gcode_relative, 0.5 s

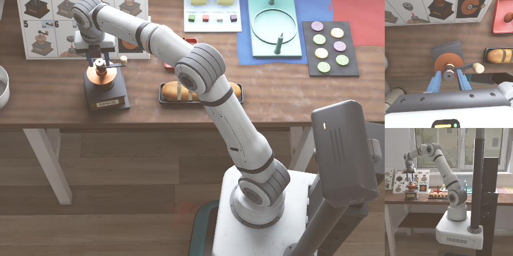R 591 -283 190, 0 0 -100, -97 -23 0, 38. Base. Camera 185 652 1533, 6 -49 -87, -99 -16 2

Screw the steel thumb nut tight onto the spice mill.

G91 G1 X0.0 Y-0.1 Z0.1 A-0.2 B0.2 C0.0 S0.0
